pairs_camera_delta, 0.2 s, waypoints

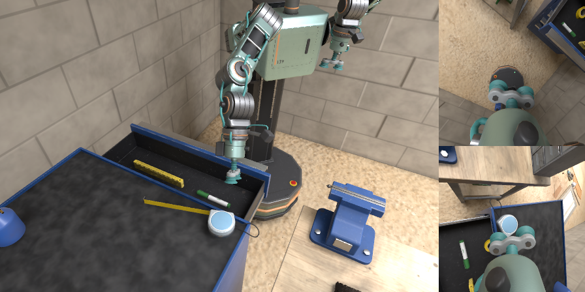R 36 88 714, -5 99 12, -29 10 -95, 40. L 380 -269 946, -11 80 59, -99 -16 4, 40. Camera 824, 0 -75 -66

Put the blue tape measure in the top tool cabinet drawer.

R: position x=+3 y=+33 z=-4 rotation rx=-1.5 ry=-13.1 rz=-2.5 | L: position x=+0 y=+0 z=+0
